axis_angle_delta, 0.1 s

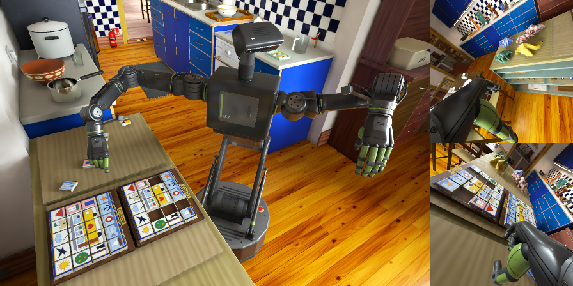R 420 -450 57, 0 0 -100, 79 62 1, 32, tips 16 14 109, 16 80 109, 7 43 74, -10 40 66, -21 40 58. L 325 430 311, 0 0 -100, -100 0 0, 96, tips 15 12 123, 21 -106 124, 4 -106 125, -13 -107 122, -28 -104 102. Base. Camera 1016 185 813, -75 -23 -62, -32 95 4

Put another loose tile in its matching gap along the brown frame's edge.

right position: -1.1 -5.2 -0.4; rotation: -0.11 0.05 -0.99 2.5; gripper: 3.3; thumb: 0.0 0.0 0.0; index: 0.0 0.0 0.0; middle: 0.0 0.0 0.0; ring: 0.0 0.0 0.0; little: 0.0 0.0 0.1
left position: 0.0 0.0 0.0
base: 0.0 0.0 0.0
